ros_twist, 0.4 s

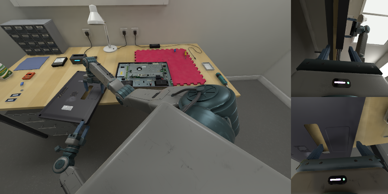R 736 -198 798, -17 34 -92, -83 -56 -5, 110. L 559 -2 763, 55 -83 0, 0 0 100, 61. Camera 104 -58 1375, 41 -47 -78, -76 -66 0

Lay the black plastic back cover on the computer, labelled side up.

right_twist: {linear: {x: 0.001, y: 0.001, z: -0.024}, angular: {x: 0.00, y: 0.00, z: 0.00}}
right_gripper: {position: 0.110}
left_twist: {linear: {x: 0.014, y: -0.021, z: -0.001}, angular: {x: 0.00, y: 0.00, z: -0.06}}
left_gripper: {position: 0.061}
